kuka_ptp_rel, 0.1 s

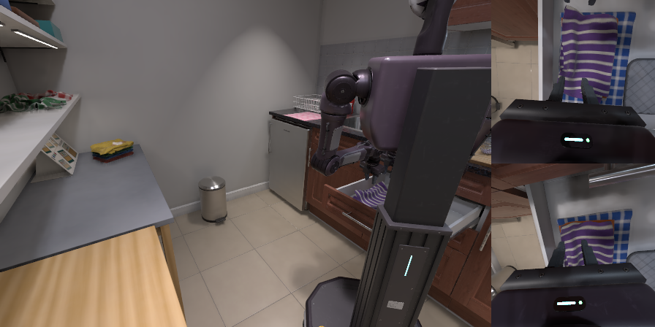R joints 12 -3 -12 78 25 -77 39, 550 -171 766, 21 -4 -98, -77 -62 -14, 32. L joints 8 5 -43 87 -10 -69 2, 453 -54 767, 32 -18 -93, -77 -62 -14, 32. Torso joints 779. Base. Camera -796 366 1356, 90 19 -39, 20 -98 -2

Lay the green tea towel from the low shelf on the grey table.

R: PTP_REL {A1 -0.04, A2 0.07, A3 0.12, A4 -0.28, A5 -0.85, A6 0.30, A7 0.74}
L: PTP_REL {A1 0.07, A2 0.15, A3 -0.17, A4 -0.29, A5 -0.11, A6 0.38, A7 0.28}
SET_torso({t1 8.1})
